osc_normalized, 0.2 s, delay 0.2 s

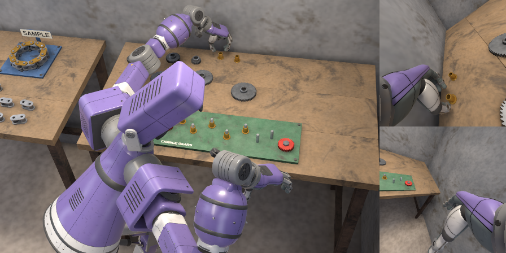R 320 -364 307, 0 0 -100, 100 0 0, 96, tips 15 -12 123, 21 106 124, 4 106 125, -13 107 122. L 678 486 52, 2 7 -100, -96 28 0, 36, tips 15 -22 124, 24 -72 125, 6 -72 125, -10 -40 66. Base. Camera -134 -956 1390, 27 61 -74, 88 -47 -6

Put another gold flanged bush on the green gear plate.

[0.000, 0.000, 0.000, 0.000, 0.000, 0.000, -1.00, 0.000, 0.000, 0.000, 0.000, 0.000, 0.000, 0.000, 0.000, 0.000, 0.000, 0.000, 0.000, 0.000, 0.001, -0.034, 0.000, 0.000, -0.007, 0.83, 0.000, -0.013, 0.000, 0.001, 0.008, 0.001, 0.000, 0.021, 0.001, 0.000, 0.000, 0.000, 0.000, 0.000, 0.000]
